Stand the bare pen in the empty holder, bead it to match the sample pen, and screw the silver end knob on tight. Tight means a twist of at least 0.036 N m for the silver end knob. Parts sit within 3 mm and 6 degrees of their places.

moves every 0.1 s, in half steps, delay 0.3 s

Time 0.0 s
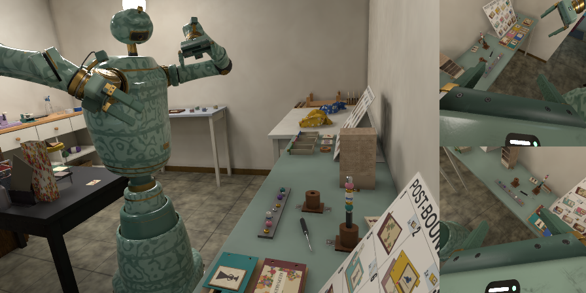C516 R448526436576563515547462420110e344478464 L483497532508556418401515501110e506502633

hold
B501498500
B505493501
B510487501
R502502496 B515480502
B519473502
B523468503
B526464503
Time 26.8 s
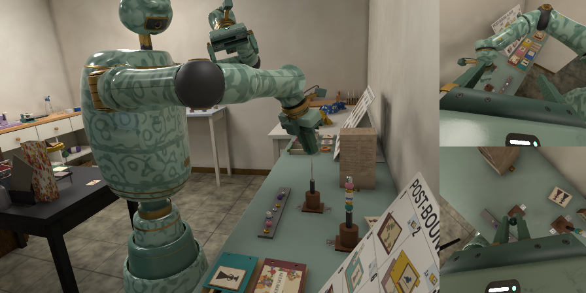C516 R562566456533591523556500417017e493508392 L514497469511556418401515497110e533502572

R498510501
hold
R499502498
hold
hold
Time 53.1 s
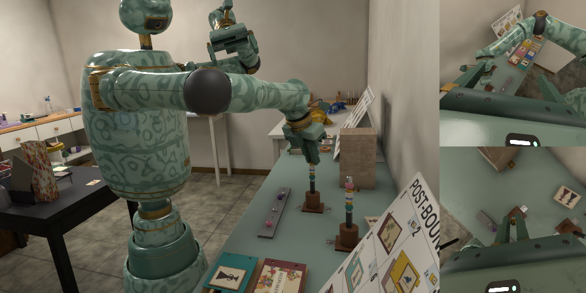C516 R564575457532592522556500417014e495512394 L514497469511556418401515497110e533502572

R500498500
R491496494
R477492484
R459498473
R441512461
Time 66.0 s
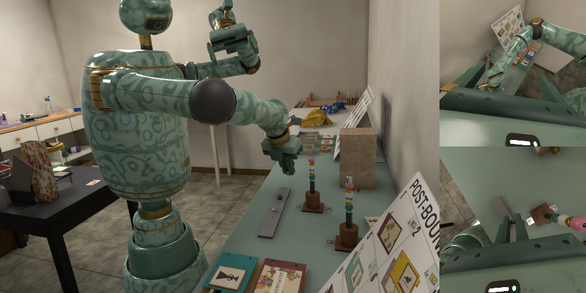C516 R550583470527592529573500432012e495513395 L514497469511556418401515497110e533503572

R533458445500518500497
R530482449500516500497
R522494462499512498505
R514498478499508498500
R504500492
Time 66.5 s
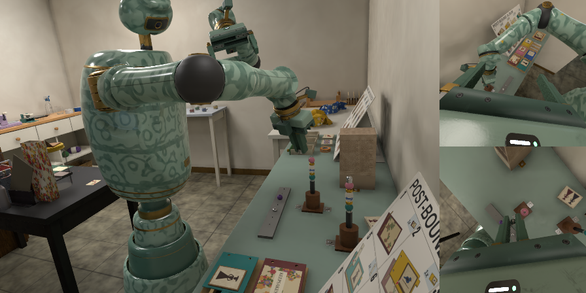C516 R558565457532592525560501420012e491505390 L514497469511556418401515497110e533503572

R500500497
hold
hold
hold
hold
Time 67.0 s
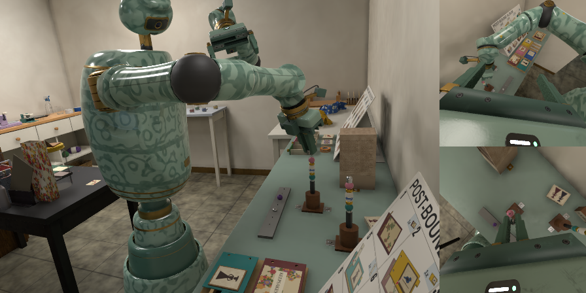C516 R560565452533592523556500417012e491505389 L514497469511556418401515497110e533502572

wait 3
R507502510
R514504520
R512506521
R509508516
R504508509
R501508504
R500506500
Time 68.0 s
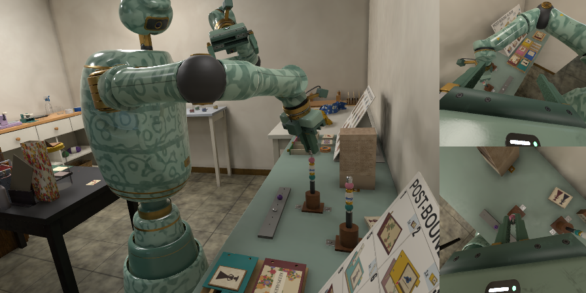C516 R563566456533592523556500417012e494506393 L514497469511556418401515497110e533502572

R499506498
R499506498
hold
hold
R498502501500500500514
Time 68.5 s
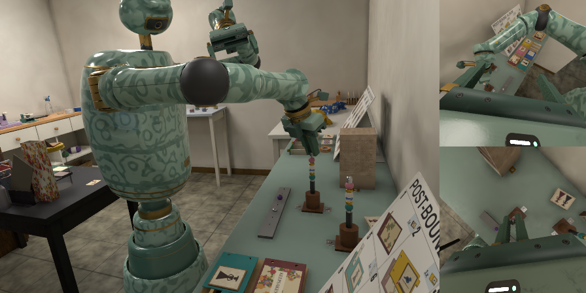C516 R563569457533592523556500417012e494508393 L514497469511556418401515497110e533502572

R498502501500500500513
hold
R500498500
R500498500498500501500
R497498500495500506500
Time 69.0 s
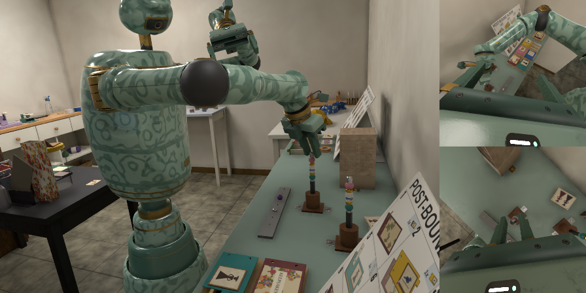C516 R563569457533592523556500417025e494508393 L514497469511556418401515497110e533503572

R497500500492500513500
R497502500485500520500
R496502498481500528500
R494502499480500531500
R496500498481500528500
R496500498482500523500
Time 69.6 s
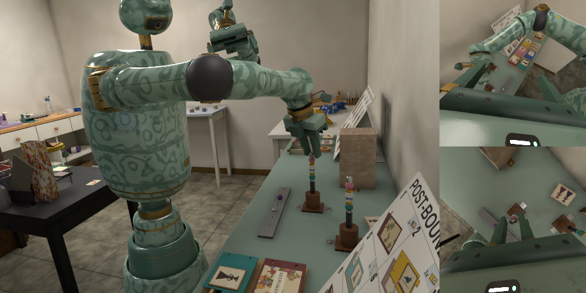C516 R563570456522597515556500417025e499504401 L514497469511556418401515497110e533502572

R496498498487494516500
R497498500493464507500
R498498501498432501500
R497500500502418499500
R500498500502414499500
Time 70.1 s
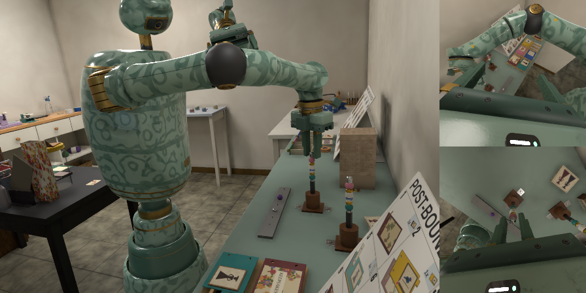C516 R562570456500600500560500420025e505501413 L514497469511556418401515497110e533502572

R500498500502414499500
R498500501502414499500
R498500501502414499500
R500498500502420499500
R500498500500452500500
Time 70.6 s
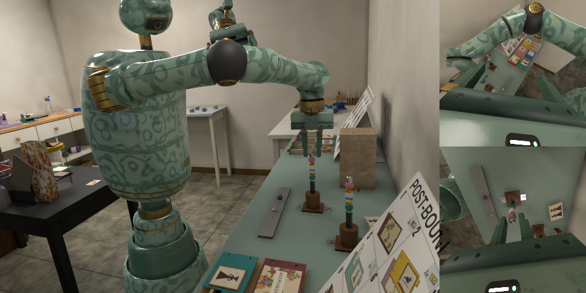C516 R562570456500600500599500485025e505499413 L514497469511556418401515497110e533503572

R498500501500484500500
hold
R499498498500500500500
R499498498
hold
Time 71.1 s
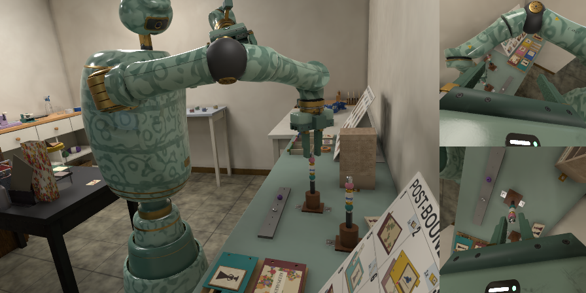C516 R562570456500600500595500531025e505499413 L514497469511556418401515497110e533503572

hold
R499500498500500500495
R498500497500500500484
hold
R497498500500508500500
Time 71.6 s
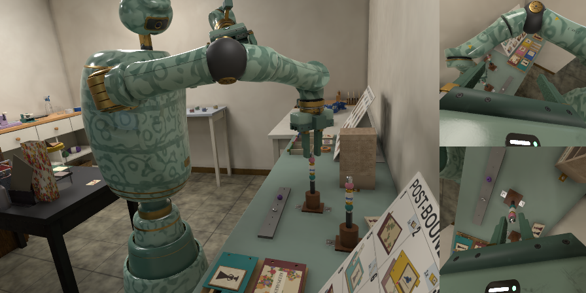C516 R562570456500600500595500531020e505499413 L514497469511556418401515497110e533502572

R497498500498546501500
R500498500498586501500
R500500500498604501500
R500500500498608501500
R500500500498610501500
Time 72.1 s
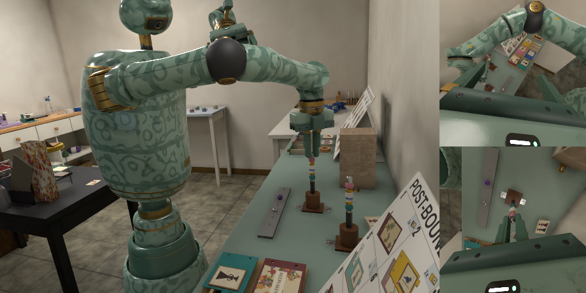C516 R562570455500600500600500498012e505499413 L514497469511556418401515497110e533503572

R500498500498610501500
R500498500497608500500
R500500500497610500500
R497500500498608501500
R497500500498610501500
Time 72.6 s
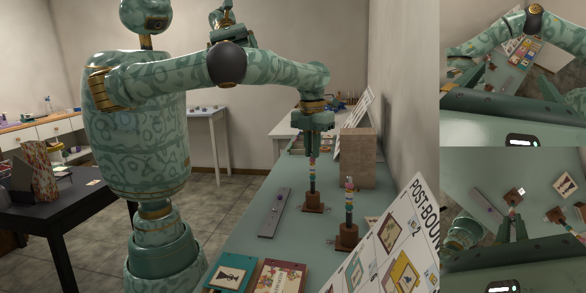C516 R562570455500600500550500414012e505501412 L514497469511556418401515497110e533503572

R500500500498608501500
R500500500498606501500
R500500500497608502500
R498500501497608502500
R498500501497610500500
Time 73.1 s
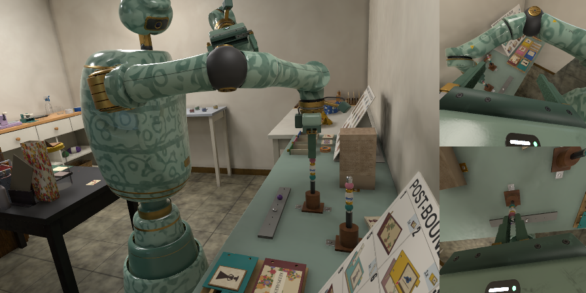C516 R562570455500600501452500412012e505503411 L514497469511556418401515497110e533502572

R500500500497608500500
R500500500498608501500
R498500501498608501500
R500500500498608501500
R500500500498606501500
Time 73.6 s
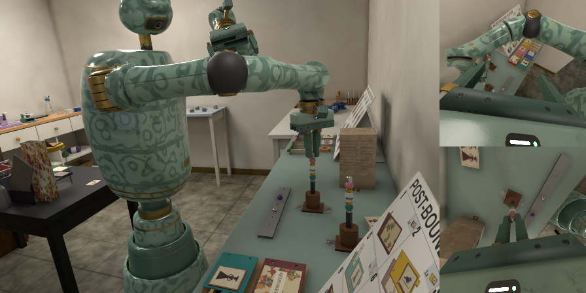C516 R562570455500600500400500495012e505506411 L514497469511556418401515497110e533503572

R500500500498606501500
R498500501498602501500
R498500501500564500500
R497500500500524500500
R499500498
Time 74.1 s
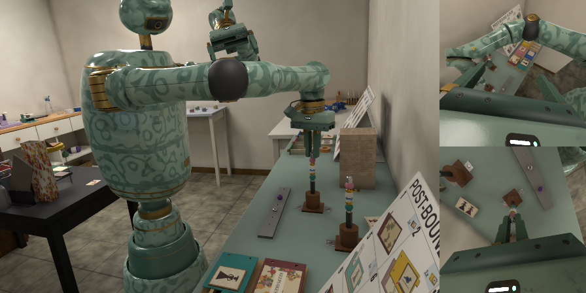C516 R562570455499600500442500581012e505509411 L514497469511556418401515497110e533502572

hold
hold
R498500501500500500514
R498500501500500500508
hold
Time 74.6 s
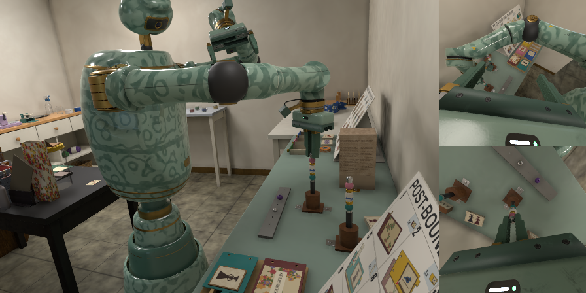C516 R562570455499600500451499587012e505510411 L514497469511556418401515497110e533502572

R500498500
R500498500499492498500
R500498500500454500500
R498498501502414499500
R498500501502396499500
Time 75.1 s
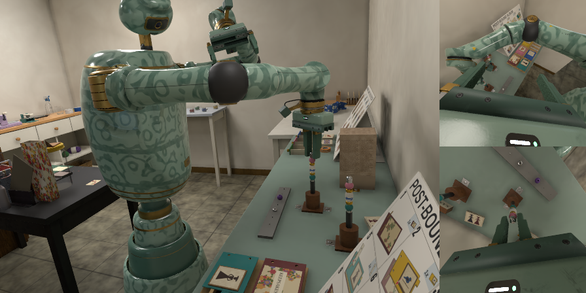C516 R562570455500600500449500586020e505509411 L514497469511556418401515497110e533502572

R499498498502390499500
R498498501502392499500
R498500501502392499500
R500498500502390499500
R500498500502390499500
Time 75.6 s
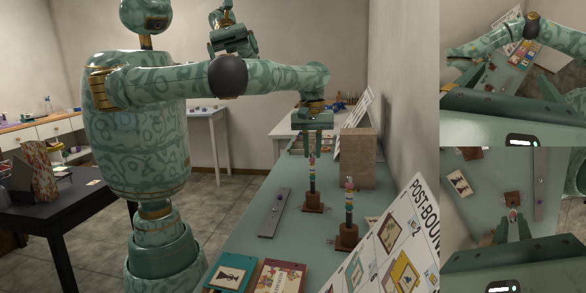C516 R562570455500600500401500511020e505506411 L514497469511556418401515497110e533502572

R498498501502392499500
R499498498502390499500
R499498498502392499500
R500500500502392499500
R498500501502390499500
